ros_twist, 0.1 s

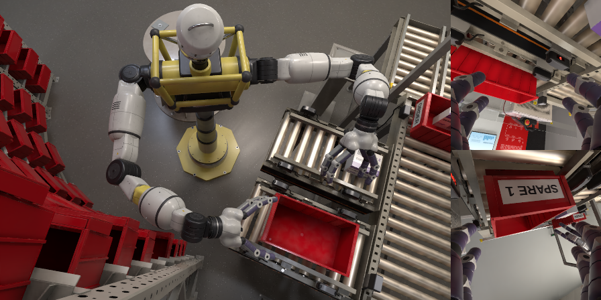R 830 230 1204, 4 89 -45, -96 16 24, 202, tips 30 -117 235, 29 117 235, -29 117 235, -29 -117 235. L 643 632 1195, 66 -18 -73, 8 98 -17, 169, tips 30 98 234, 29 -98 234, -29 -97 235, -29 97 235. Camera 913 9 2365, -36 6 -93, 10 99 3

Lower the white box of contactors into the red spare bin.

right_twist: {linear: {x: -0.006, y: -0.009, z: 0.000}, angular: {x: 0.00, y: 0.00, z: 0.00}}
right_gripper: {position: 0.201}
right_thumb: {thumb_x: 0.000, thumb_y: 0.000, thumb_z: 0.000}
right_index: {index_x: 0.000, index_y: 0.000, index_z: 0.000}
right_middle: {middle_x: 0.000, middle_y: 0.000, middle_z: 0.000}
right_ring: {ring_x: 0.000, ring_y: 0.000, ring_z: 0.000}
left_twist: {linear: {x: -0.118, y: 0.207, z: -0.032}, angular: {x: 0.30, y: 0.36, z: -0.49}}
left_gripper: {position: 0.170}
left_thumb: {thumb_x: 0.000, thumb_y: 0.000, thumb_z: 0.000}
left_index: {index_x: 0.000, index_y: 0.000, index_z: 0.000}
left_middle: {middle_x: 0.000, middle_y: 0.000, middle_z: 0.000}
left_ring: {ring_x: 0.000, ring_y: 0.000, ring_z: 0.000}
